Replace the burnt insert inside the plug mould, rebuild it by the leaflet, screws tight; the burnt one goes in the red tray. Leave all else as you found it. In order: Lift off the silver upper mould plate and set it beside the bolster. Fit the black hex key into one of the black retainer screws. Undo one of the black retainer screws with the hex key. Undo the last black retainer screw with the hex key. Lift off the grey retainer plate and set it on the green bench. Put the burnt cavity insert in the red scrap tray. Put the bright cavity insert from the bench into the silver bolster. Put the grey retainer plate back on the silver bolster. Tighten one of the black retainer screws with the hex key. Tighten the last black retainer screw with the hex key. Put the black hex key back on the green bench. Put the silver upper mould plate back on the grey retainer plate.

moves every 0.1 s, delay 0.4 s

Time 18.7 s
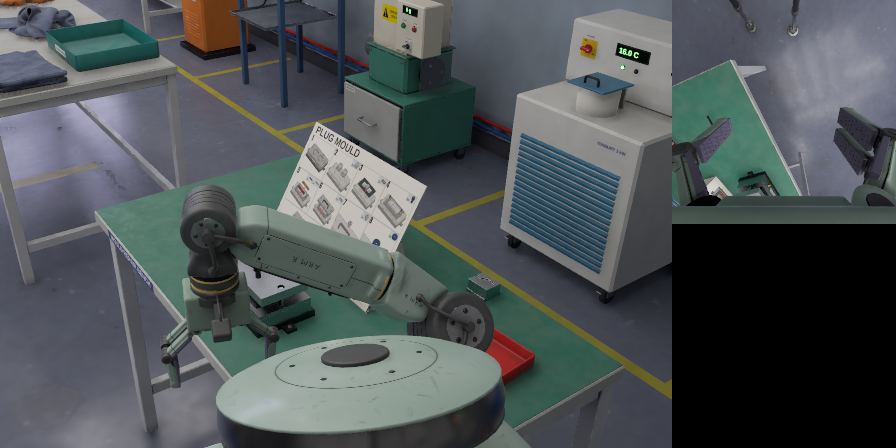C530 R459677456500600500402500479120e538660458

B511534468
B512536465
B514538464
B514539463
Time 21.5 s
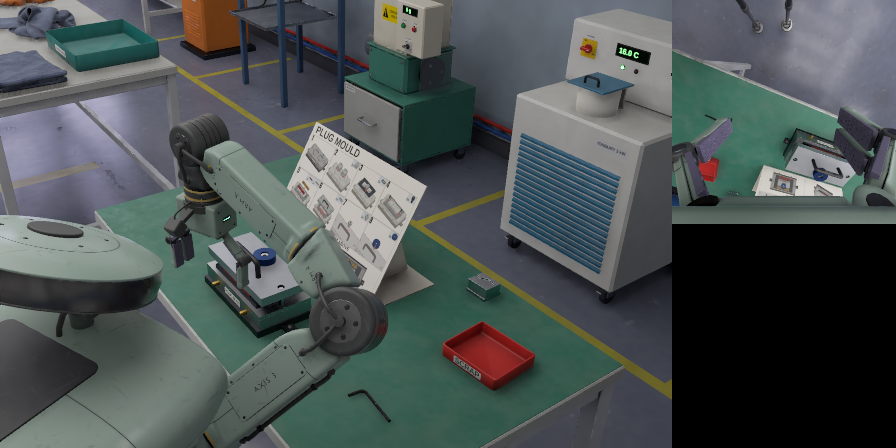C530 R448677518500600500418500557120e503660462

B514539463
B513537464
B512535467
B511533469
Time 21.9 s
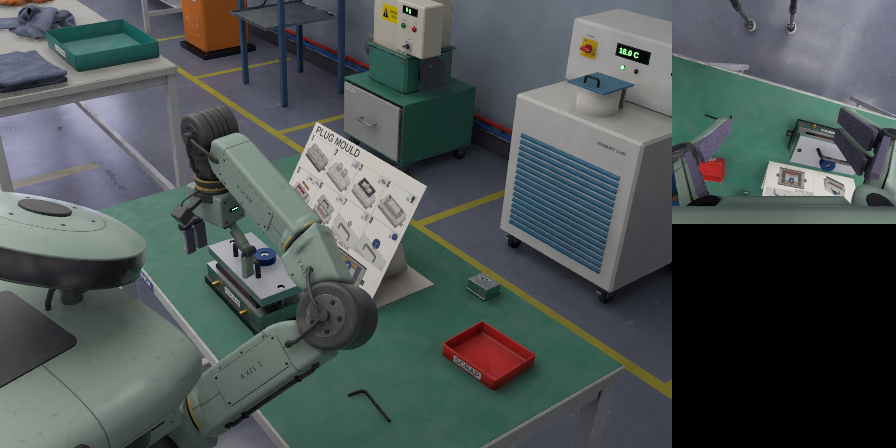C530 R450677527500600500425500566120e499660465

B511532470
B510529472
B509527474
B509525476
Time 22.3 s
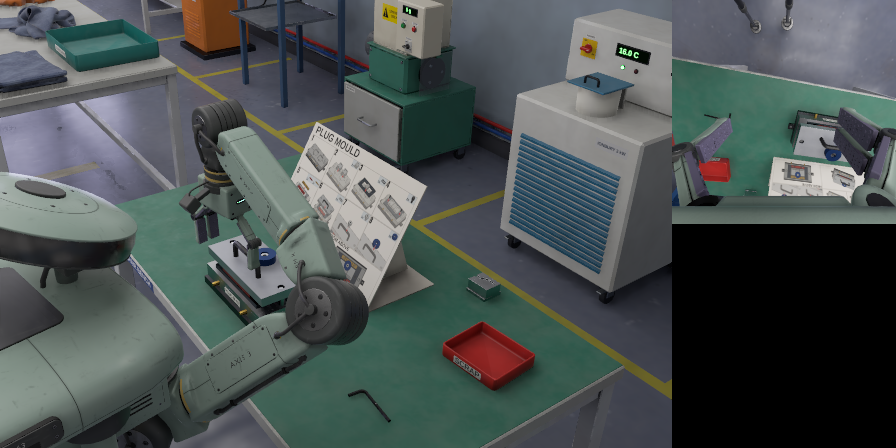C530 R453677534500600500432500573120e496660468

B508523478
B507520481
B506518483
B505516485
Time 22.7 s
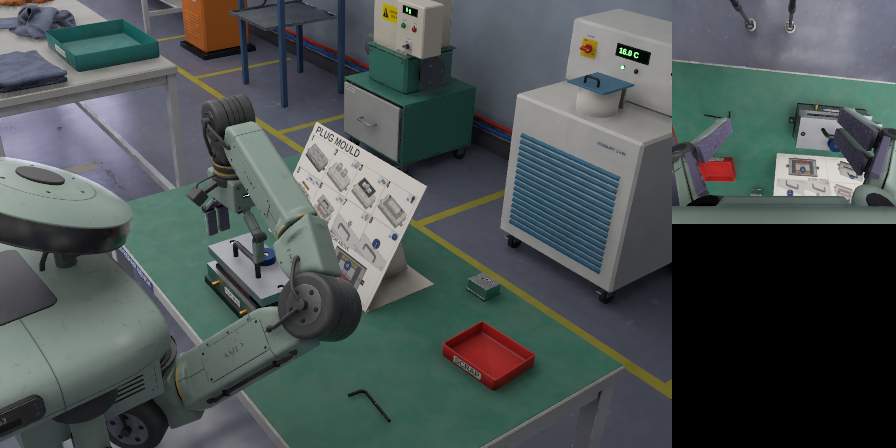C530 R456677539500600500437500578120e493660470

B504513487
B503511490
B503508492
B502506495
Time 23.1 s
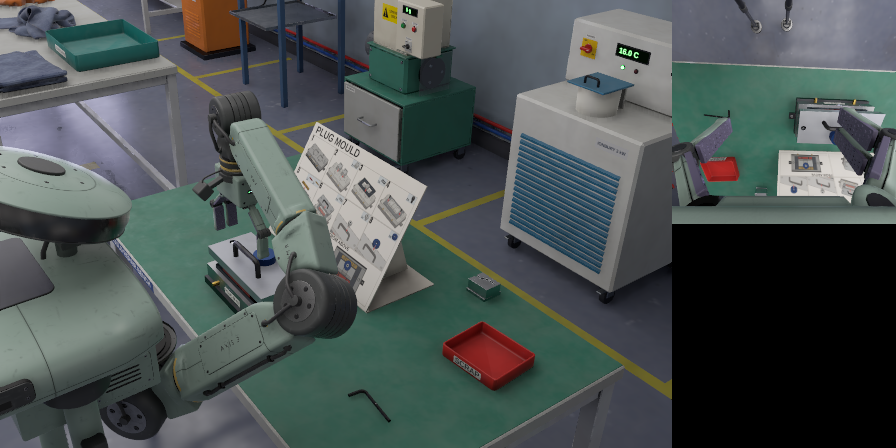C530 R458677543500600500441500581120e492660472

B501503497
hold
hold
hold
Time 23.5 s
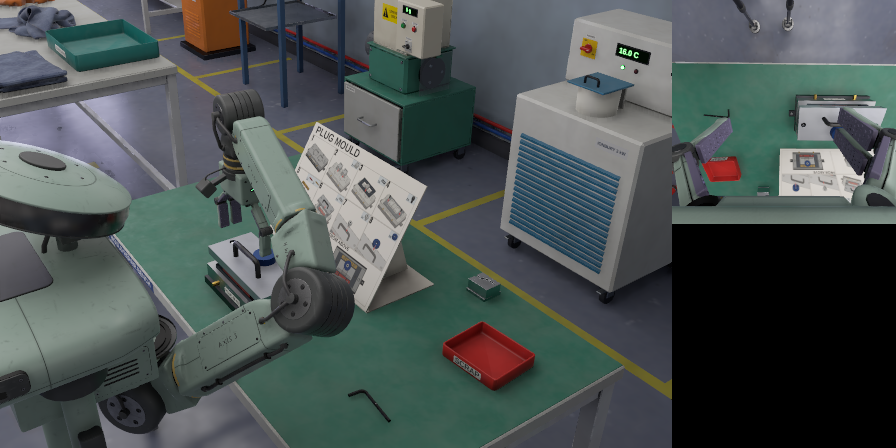C530 R459677544500600500443500582120e491660472

hold
R500500500500519500500e494494494
R500500500500537500500e493493493
R500500500500547500500e496496496
R500501502500545500500e500500501
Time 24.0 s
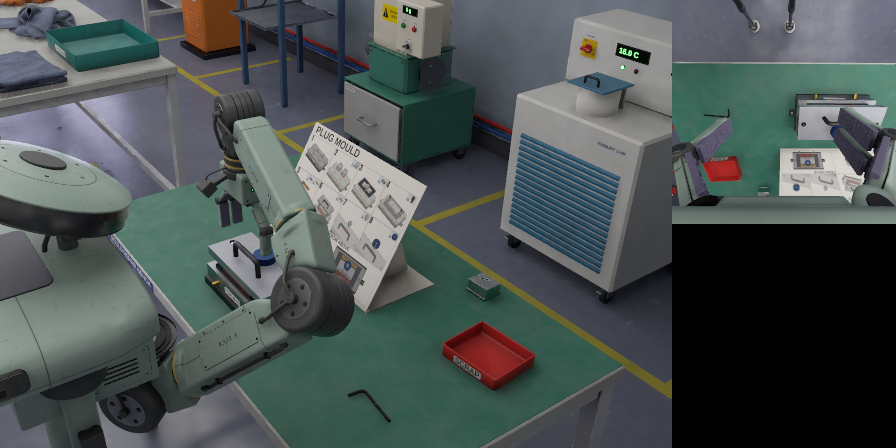C530 R459677544500600500443500582120e491660472

R500508510500534500500e503501507
R499516520500522500500e504502514
R498523529500517500500e506503521
R498527534500518500500e506503525
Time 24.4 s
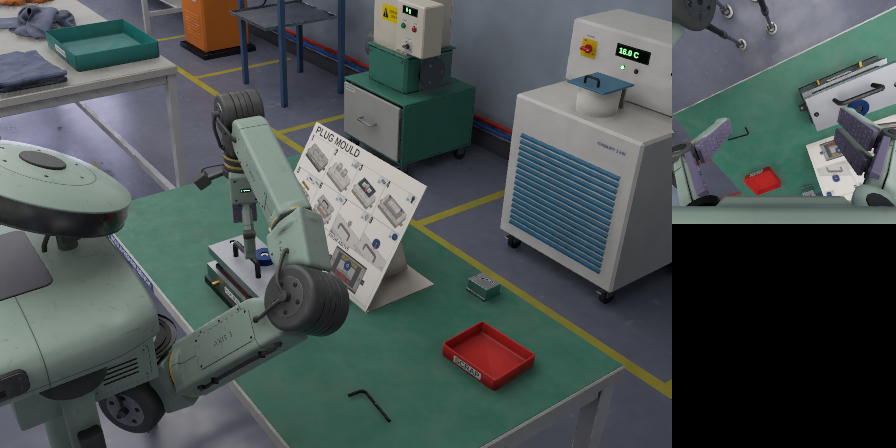C530 R459677545500600500498500600120e489658471

R498528536501519500500e507504528
R498528536501519500500e511513533
R498529536501520500500e515521539
R498529536501520500500e514524540
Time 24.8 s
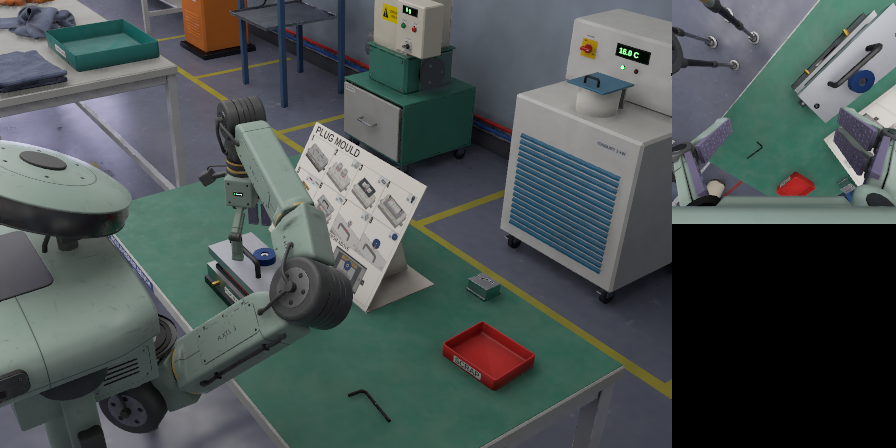C530 R458686555500600499527501596120e491659479

R497529537501520499500e509519538
R497529537501520499500e503513533
R498528536501519500500e503516533
R498528536501519500500e501516532
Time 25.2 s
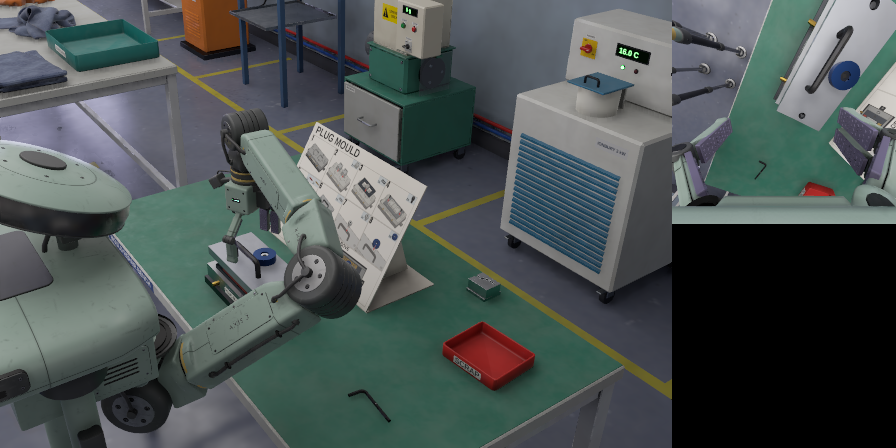C530 R457697570500600499553501585120e496665494

R499524532501517500500
R499519525501513500500
R499511515501508500500
R499505507
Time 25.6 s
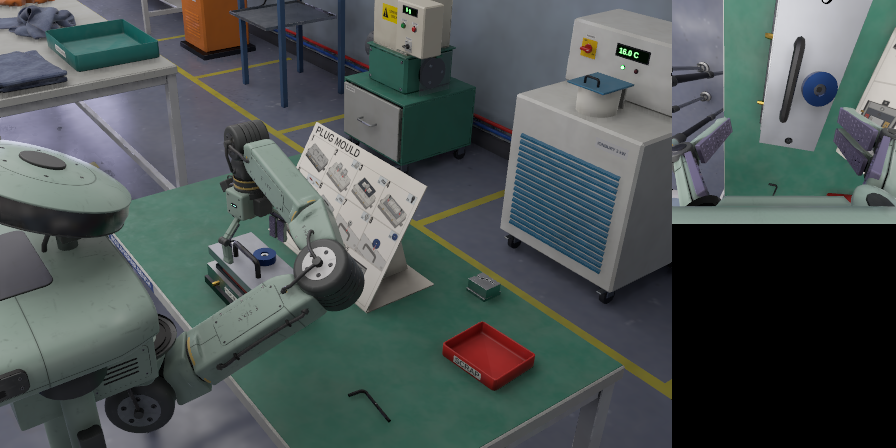C530 R456709584500600499575501567120e497672508

R500501502501501499500
hold
hold
hold
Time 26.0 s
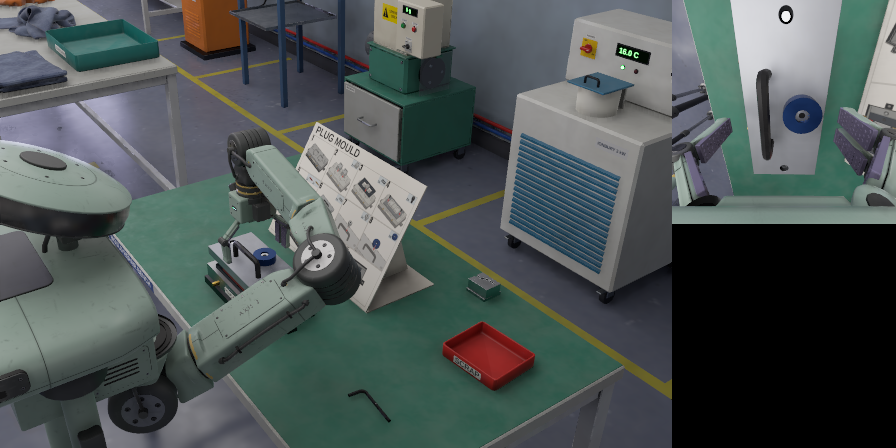C530 R456714592500600499583501556120e496673513

hold
R500510501
R500520501500500501500
R500526501
R500523500
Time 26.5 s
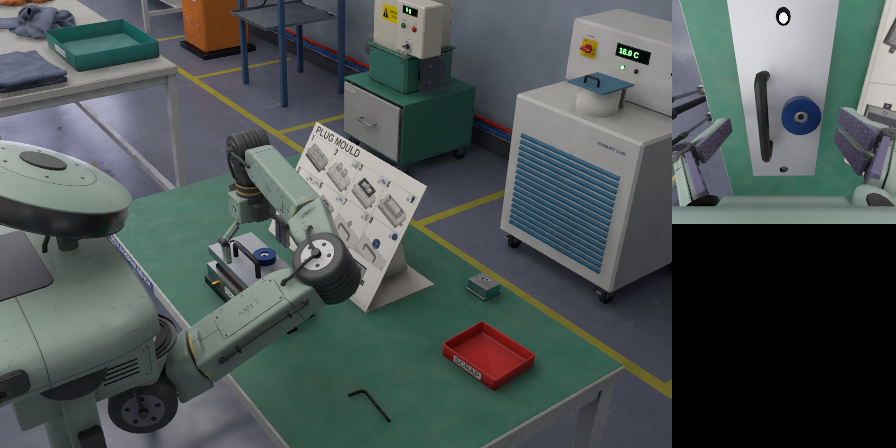C530 R456714592501600500583500556120e495672513

R499515500
hold
hold
R500499501500500500475
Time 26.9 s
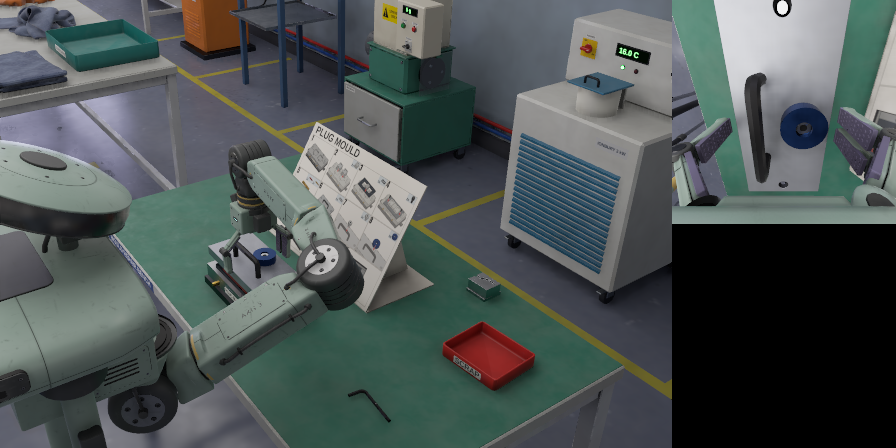C530 R456723592500600500583500556120e497676513

hold
R500500500
hold
hold
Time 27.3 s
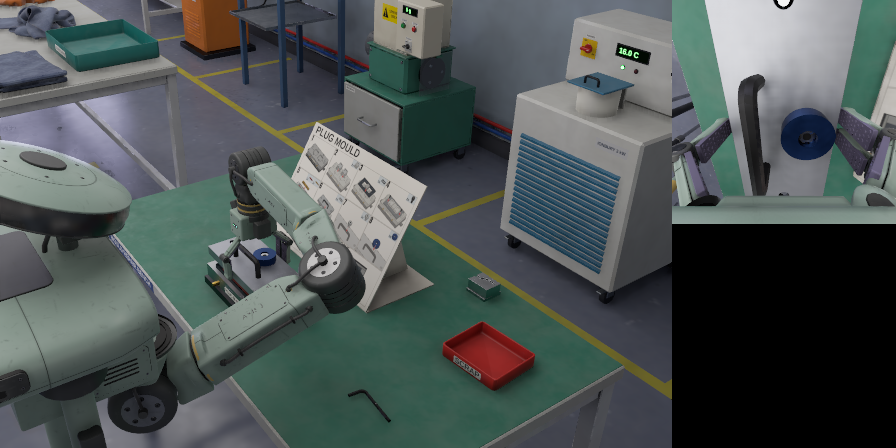C530 R456725592500600500583500556120e498677513

hold
hold
hold
R501490500
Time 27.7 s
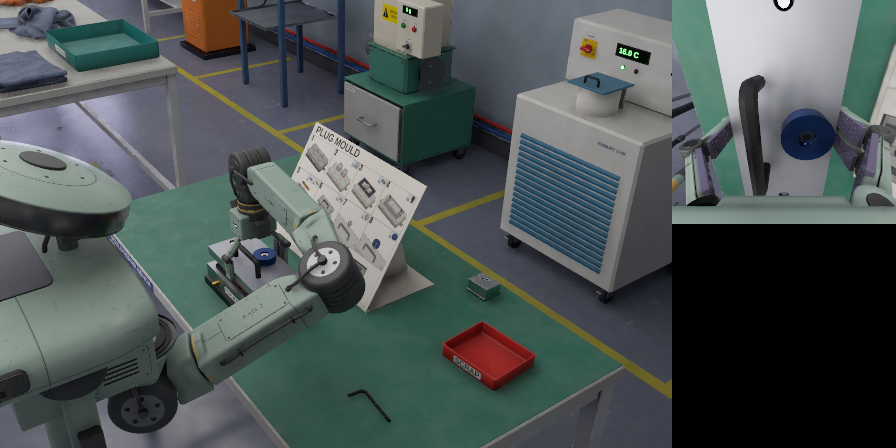C530 R455725592500600500583501556110e498677513

R501479500
R500468500
R499463501
R493464505
R485468511
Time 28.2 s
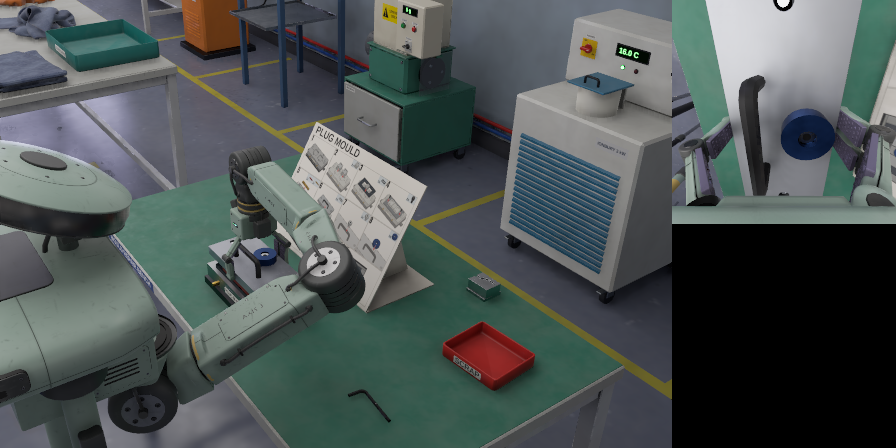C530 R456723592499600499583501556110e497676513

R473473522e486500533
R464482530e483506543
R458491534e477503545
R457495535e471496540
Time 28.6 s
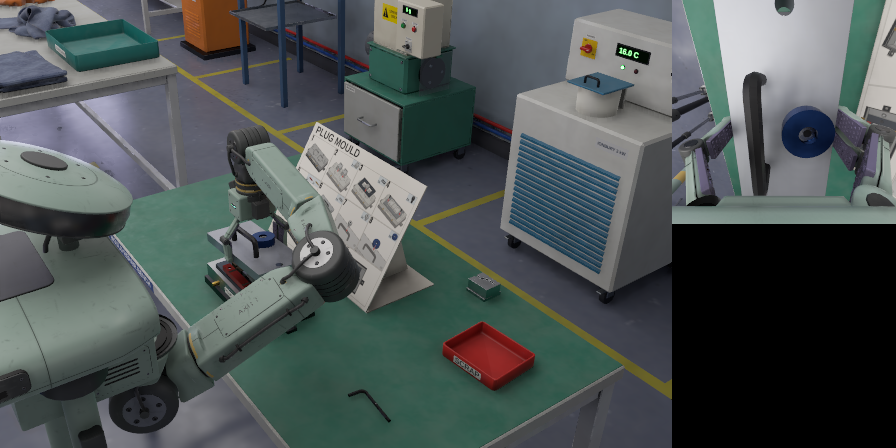C530 R453711594499600499583501556110e493671516

R456494535e468495538
R456494535e465496537
R456494536e462498536
R457494535e460500533
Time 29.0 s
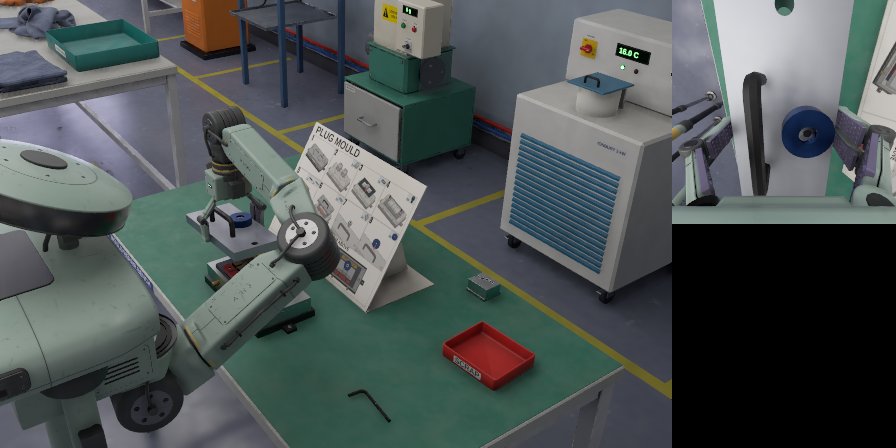C530 R438708607500600499583501556110e484672534

R456494536e455501533
R456494536e452502530
R456495536502500500500e449504529
R460497533e451506524
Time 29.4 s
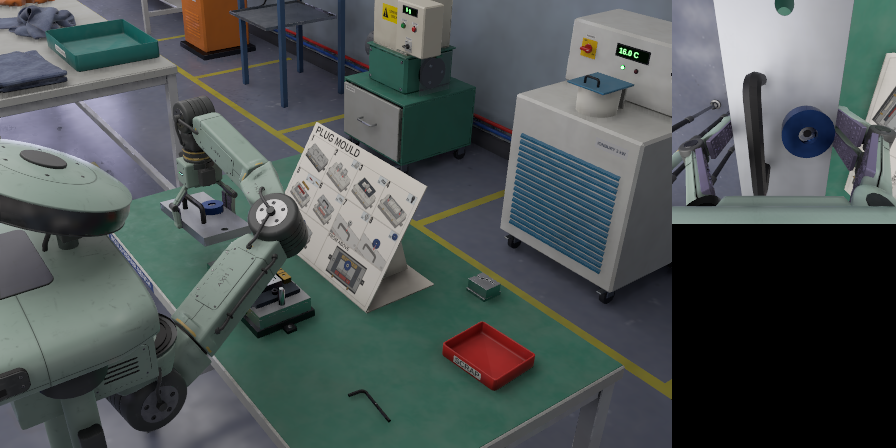C530 R420708622500600498583501556110e468672550

R469507524e464508518
R480517515e483511510
R492525507e501512505
R497527503e508513503
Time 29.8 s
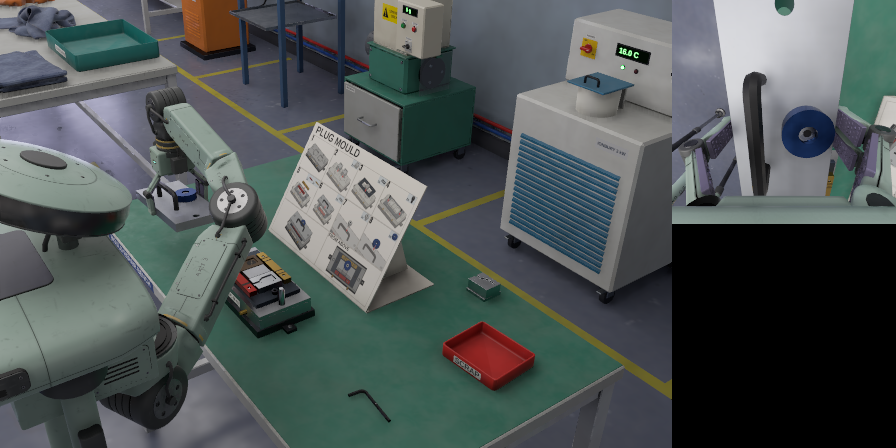C530 R403709636500600499583501556110e448674563

R501528500e511512501
R500528499e510512501
R500529499e510512501
R499528499e508512501
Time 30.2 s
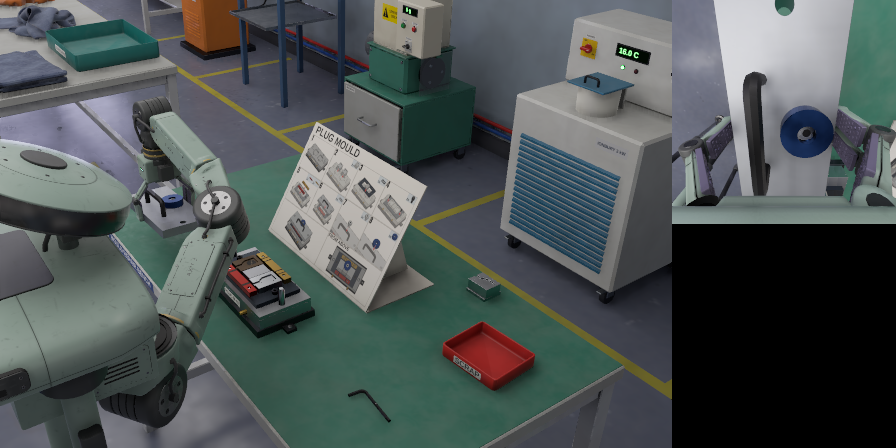C530 R397720641500600500583500556110e445680566

R500526499e507511501
R500523499e507512501
R501514499e504506501
R500507499e501503500
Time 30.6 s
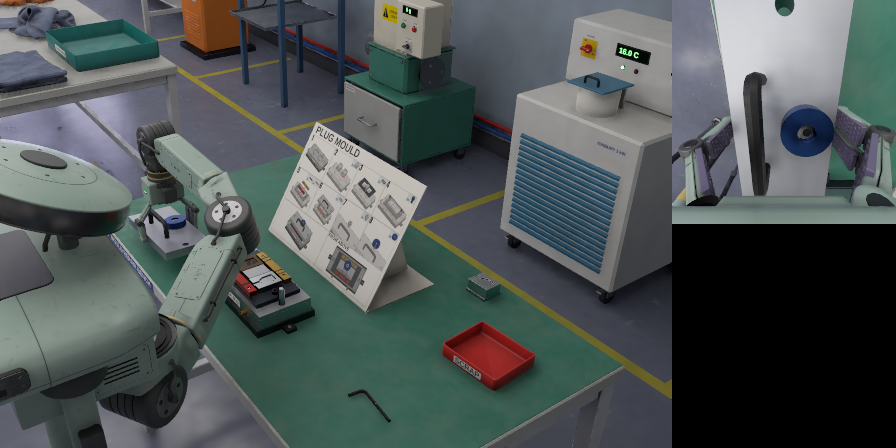C530 R397734640500600500583500556110e449686567

Re499501500
hold
hold
hold
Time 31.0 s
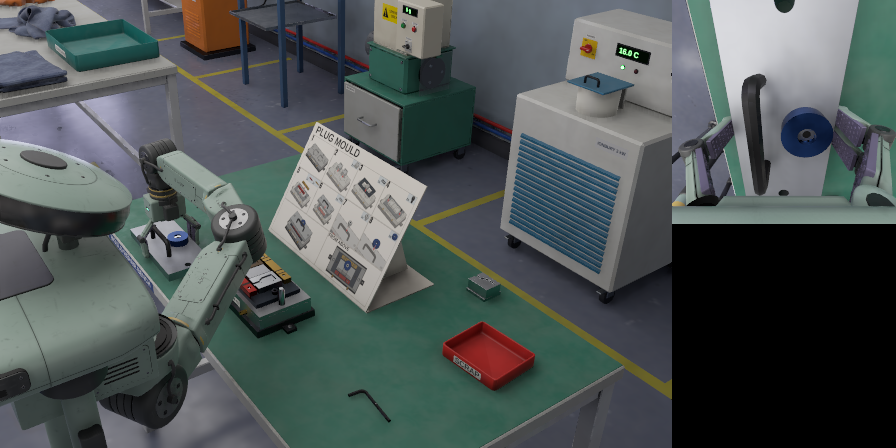C530 R397742640500600501583500556110e451689567

R500505499499500500510
hold
hold
hold
R500498500
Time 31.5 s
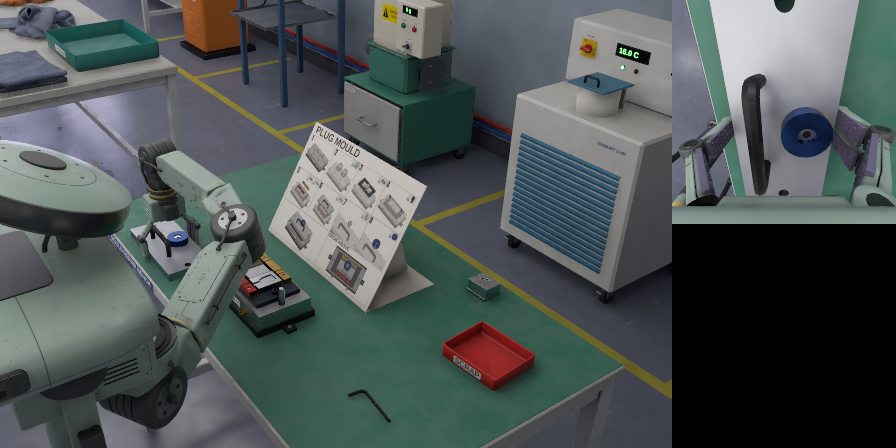C530 R397742640500600501583500556110e451689568

R500488500
R500475500
R500465500
R501461498500500500460
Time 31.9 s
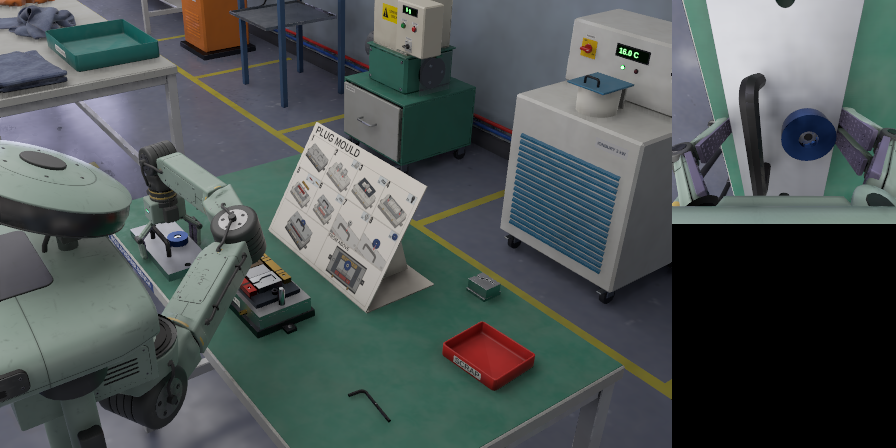C530 R397743640500600500583500556120e451690568

R506464489500500500460
R511471478500500500460
R518483464500501500460
R523493454499501500460
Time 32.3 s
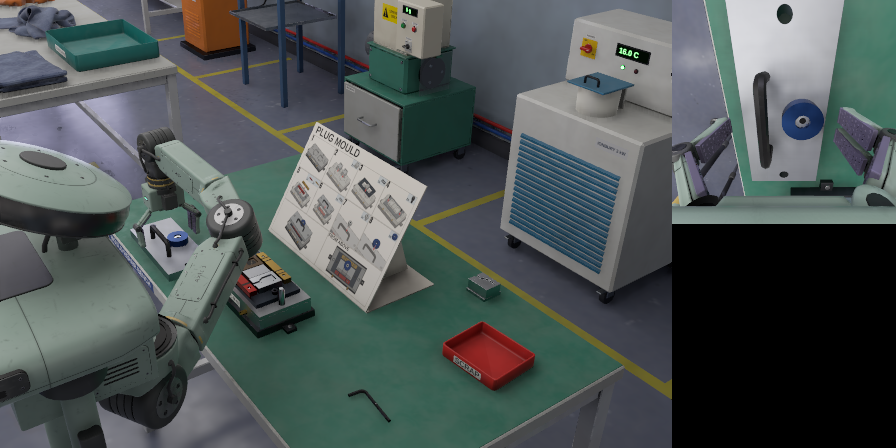C530 R397731640500600500583500556120e449684567

R526499449499501500460
R525500448499501500460
R525501447499501500460e543499464
R525501448499501500460e540509468
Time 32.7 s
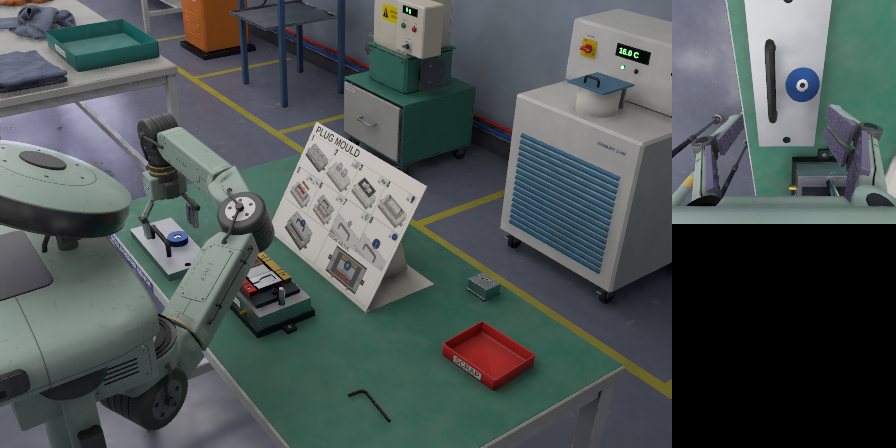C530 R404723627500600501583500555090e462678558

R526501449498501500462
R526501448
R525500448
R525500449499501501500
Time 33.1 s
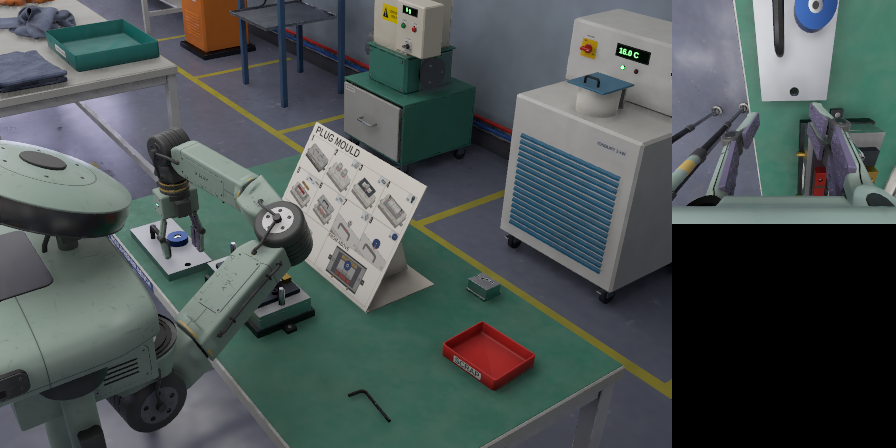C530 R415723606500600501584499554053e479678544

R527500449
R530500449499501500500e524504447
R532500452e521504444
R534501453498501500500e519509443
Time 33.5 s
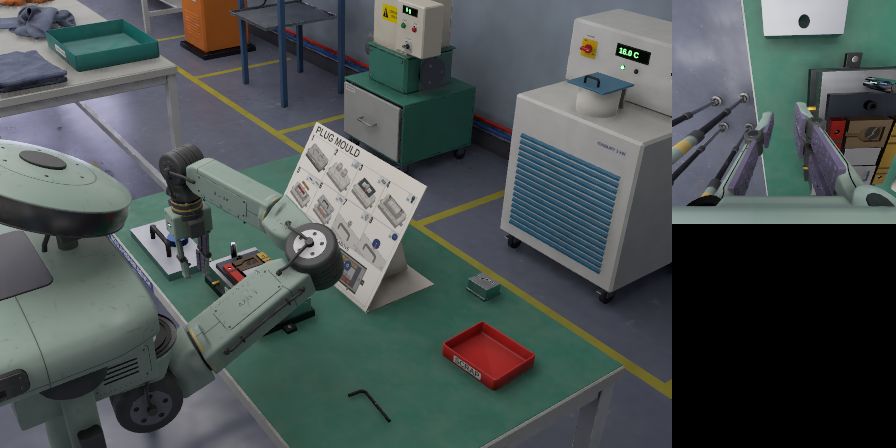C530 R425723585500600501585500553025e493679527

R537501455e517517444
R539500458499501500500e512515440
R542500460499501500500e504506432
R543500462499501500500e496499429
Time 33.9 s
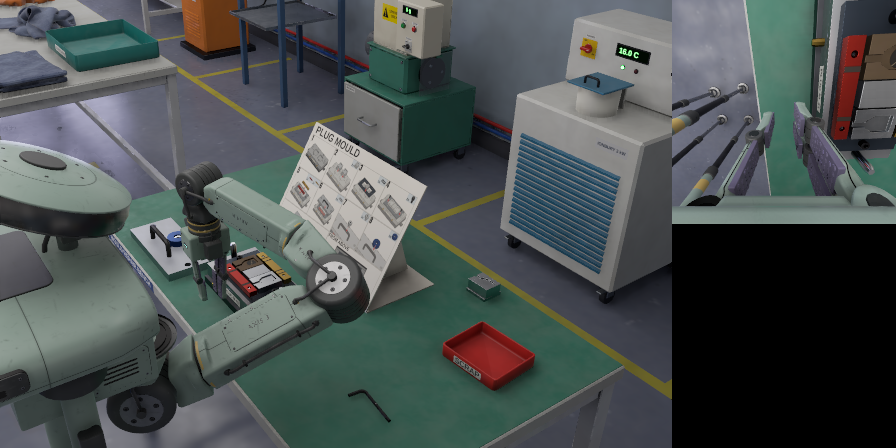C530 R438723565500600501585500552024e502682504

R546500465499501500500e489497429
R547500467499501500500e483495434
R549500468e481499440
R549500469499501499500e479499447
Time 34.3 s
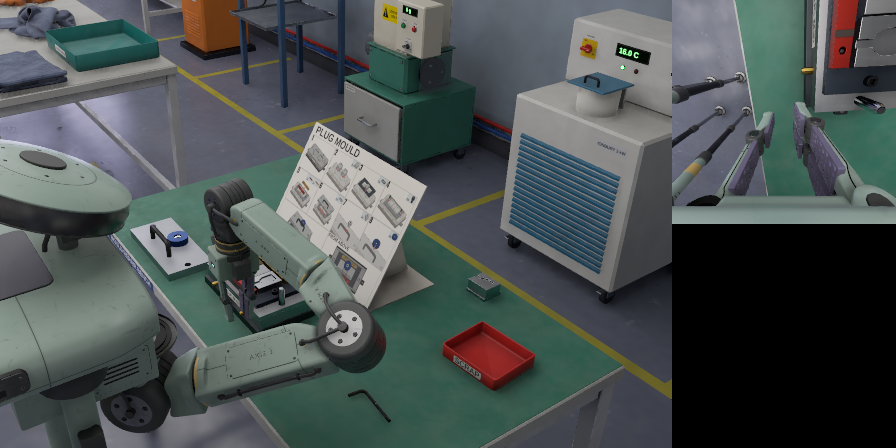C530 R455723549500600501586500551024e505685476

R549500469e477498453
R548500469500501499500e473493457
R549499469500502499500e477499464
R549500469e478498469
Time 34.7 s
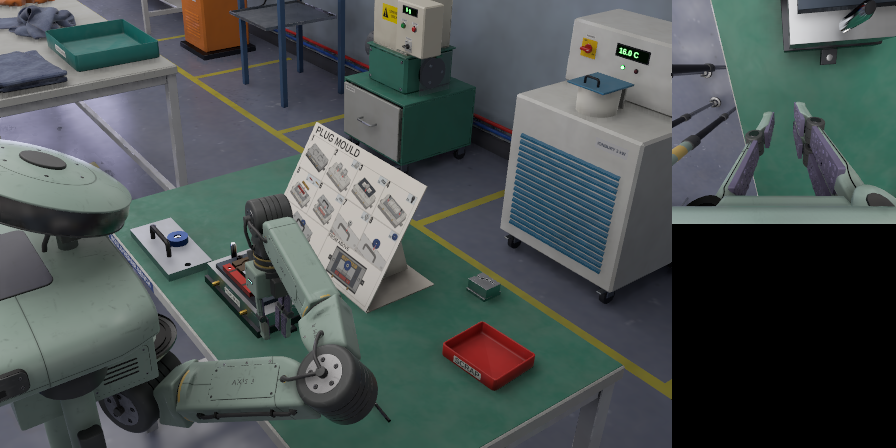C530 R475723536499600500587500550025e498685451

R548500470e481497476
R548500469e485500481
R546503471500501499500
R541508475e492504490
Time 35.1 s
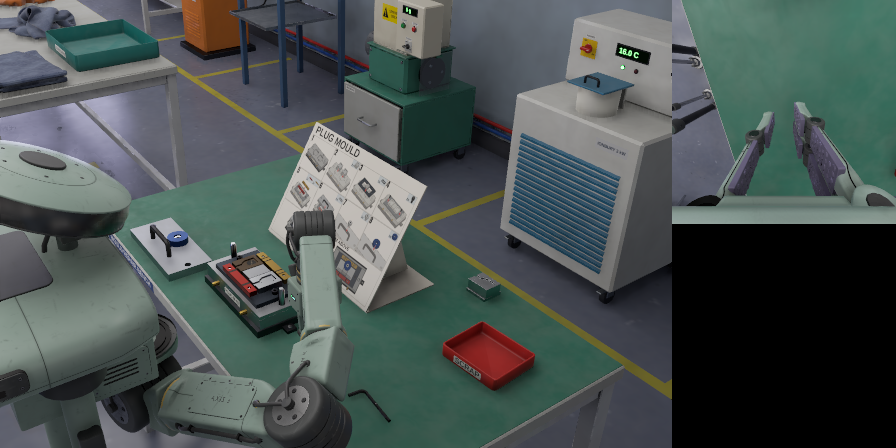C530 R494723523500600500588500548024e488685436

R527515484e491496493
R513519492e494496496
R504516498
R502509500
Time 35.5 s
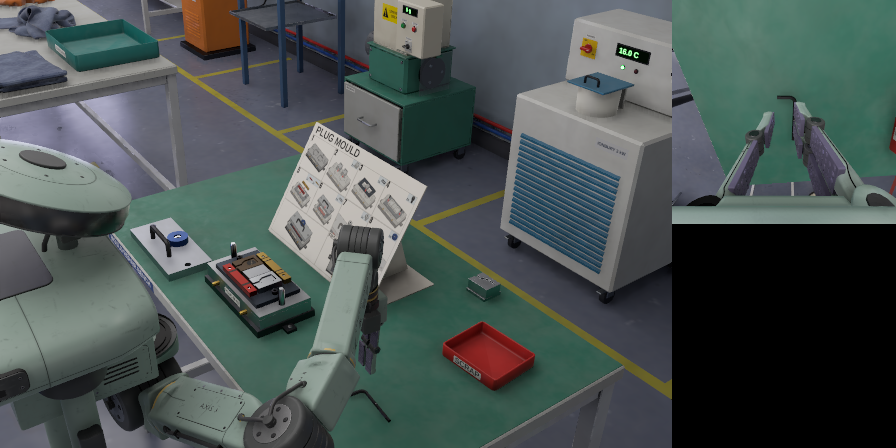C530 R513724511499600501588500548024e484686429

hold
hold
hold
hold
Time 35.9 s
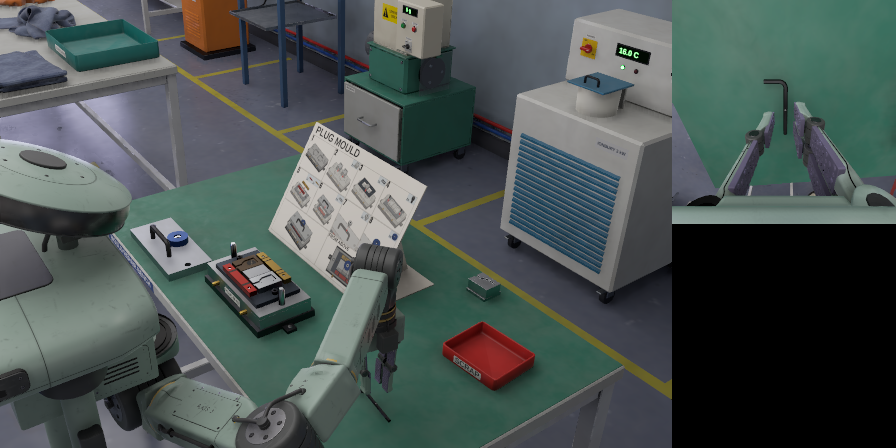C530 R517730509500600500588500548024e482686427

hold
R500506501499501500500
R501513502499501501500
R501518502
R500518501
R500517500
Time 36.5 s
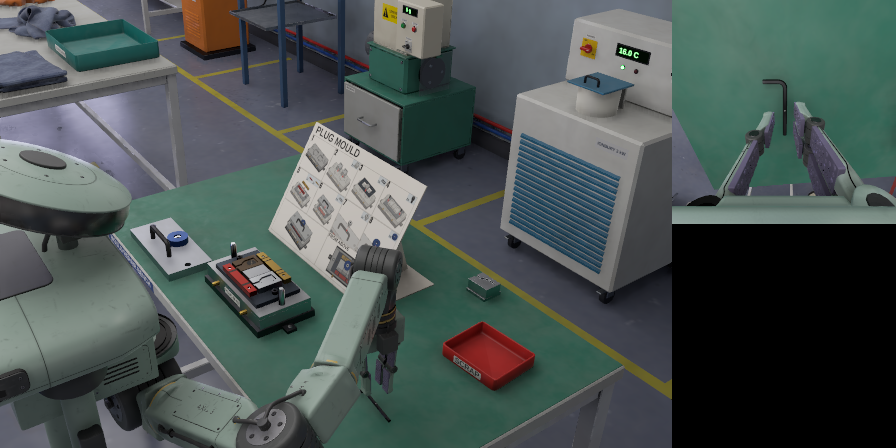C530 R517731509500600500588500547024e482686427

R500516500
R500510500
R500504500
R500503500500500500476
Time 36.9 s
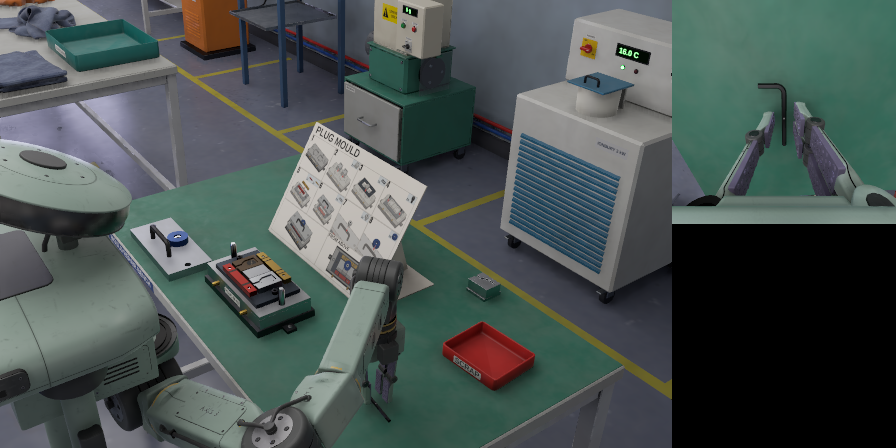C530 R517738510500600499588501547025e483689427

hold
hold
hold
hold
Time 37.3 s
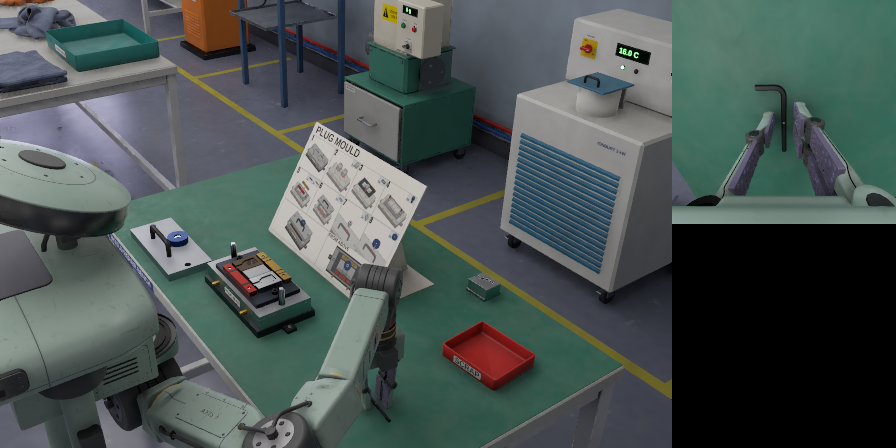C530 R517740510500600500588500547024e483690427

hold
hold
hold
hold
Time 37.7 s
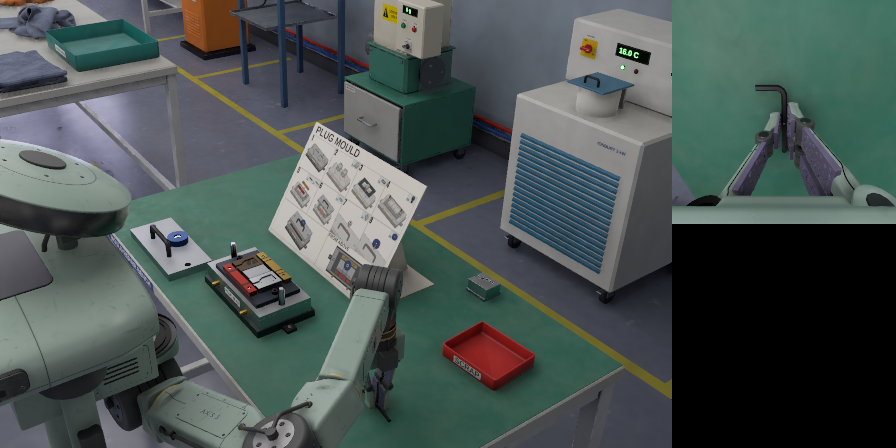C530 R517741510500600500589500547007e483691427

hold
R499490500
R499478500
R500470500
R500472500500502500500
R501481500500517500500
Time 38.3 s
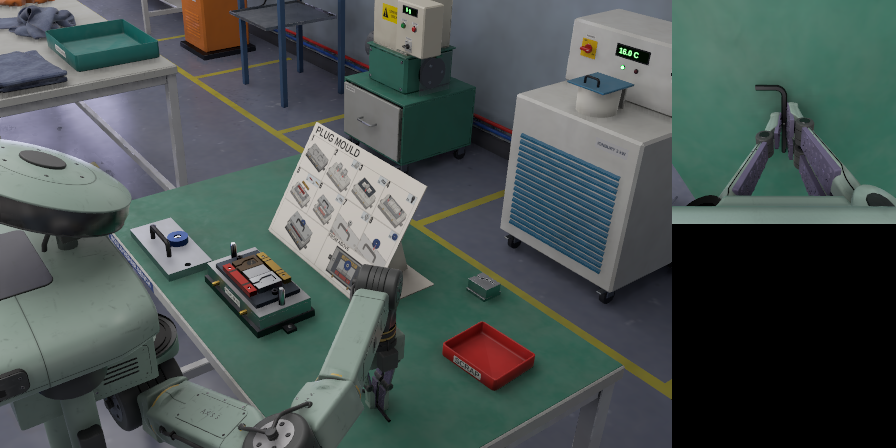C530 R517740510500600500589500547006e483690427

R500493500500533500500
R500499500500542500500
R500500500500544500500
R500500500500544500500e498495501
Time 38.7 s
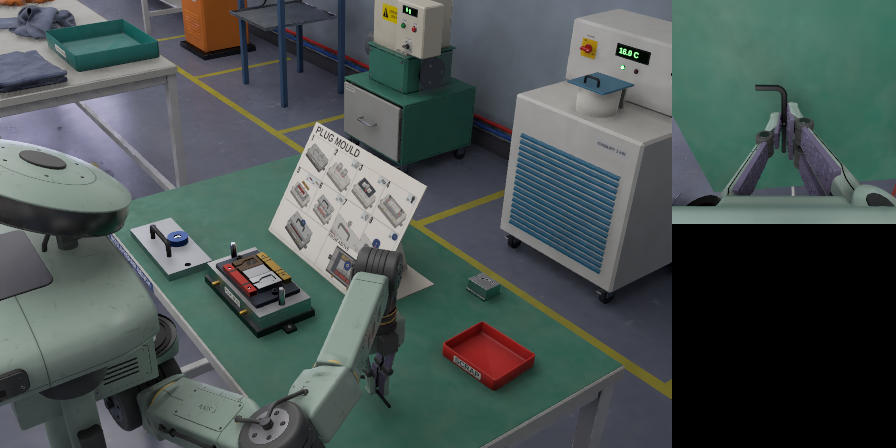C530 R517729510500600500590500544006e482684428

R500500500500544500500
R500501500500544500500e502504500
R499499501500542500500e501501501
R496494508500532500500
